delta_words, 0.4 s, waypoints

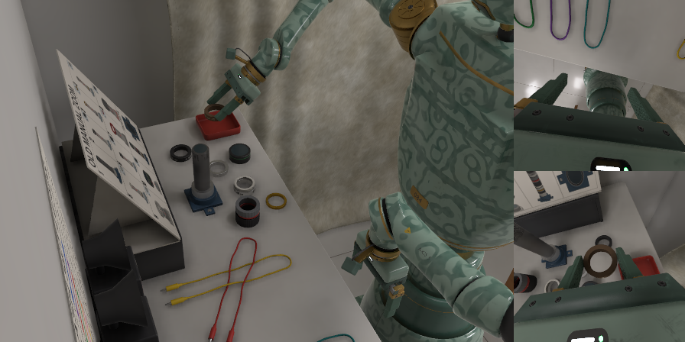R -89 933 1247, -72 64 -27, -35 0 94, 59. L 251 956 693, 0 100 0, -40 0 92, 110. Base. Camera 1874, 1 68 73, 100 -2 0

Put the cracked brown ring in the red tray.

R right 14 down 52 away 111 tipaway 0 close 10 L right 0 B500500500
